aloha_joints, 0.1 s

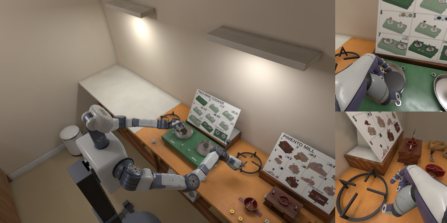R joints 51 25 -49 49 2 -65 128, 762 -397 978, 58 2 -82, 3 -100 0, 36, tips 15 11 124, 15 82 126, 6 43 74, -10 40 66, -22 40 59. L joints 50 30 -68 84 17 -51 108, 689 94 1006, 31 -53 -79, -86 -51 1, 35, tips 15 -12 124, 15 -80 125, 6 -45 62, -11 -42 56, -22 -41 51. Torso joints 870. Base. Camera -112 -878 2323, 43 62 -66, 76 -64 -11
[0.881, 0.528, -1.186, 1.467, 0.301, -0.882, 1.880, 0.37, 0.015, -0.012, 0.124, 0.015, -0.080, 0.125, 0.006, -0.045, 0.062, -0.011, -0.042, 0.056, -0.022, -0.041, 0.051, 0.899, 0.437, -0.856, 0.848, 0.028, -1.143, 2.241, 0.38, 0.015, 0.011, 0.124, 0.015, 0.082, 0.126, 0.006, 0.043, 0.074, -0.010, 0.040, 0.066, -0.022, 0.040, 0.059, 0.870, 0.000, 0.000, 0.000]

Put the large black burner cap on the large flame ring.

[0.914, 0.543, -1.188, 1.365, 0.374, -0.790, 1.811, 0.21, 0.016, -0.030, 0.122, 0.017, -0.062, 0.122, 0.006, -0.045, 0.062, -0.010, -0.042, 0.056, -0.021, -0.041, 0.051, 0.899, 0.439, -0.855, 0.852, 0.029, -1.145, 2.239, 0.38, 0.015, 0.011, 0.124, 0.015, 0.082, 0.126, 0.006, 0.043, 0.073, -0.010, 0.040, 0.066, -0.021, 0.039, 0.059, 0.869, 0.000, 0.000, 0.000]
